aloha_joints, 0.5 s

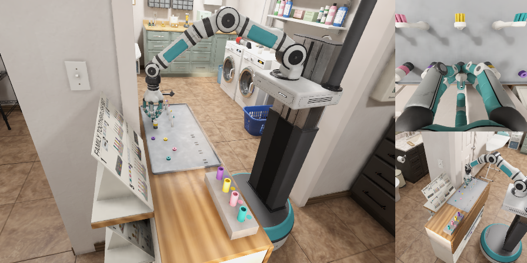R joints 19 63 69 0 48 -50, 682 -218 49, 0 0 -100, 86 51 0, 20, tips 0 -16 147, 16 -5 148, 11 15 147, -11 16 147, -17 -5 148. Torso joints 814. Base. Camera 902 851 632, -35 -77 -53, -93 37 9
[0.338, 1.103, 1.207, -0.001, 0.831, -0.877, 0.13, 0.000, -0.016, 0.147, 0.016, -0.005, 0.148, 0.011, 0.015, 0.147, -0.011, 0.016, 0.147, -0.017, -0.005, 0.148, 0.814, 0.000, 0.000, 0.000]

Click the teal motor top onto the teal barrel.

[0.337, 1.082, 1.220, -0.001, 0.838, -0.875, 0.09, 0.000, 0.010, 0.129, -0.018, 0.006, 0.119, -0.010, -0.015, 0.119, 0.011, -0.015, 0.119, 0.017, 0.006, 0.119, 0.814, 0.000, 0.000, 0.000]
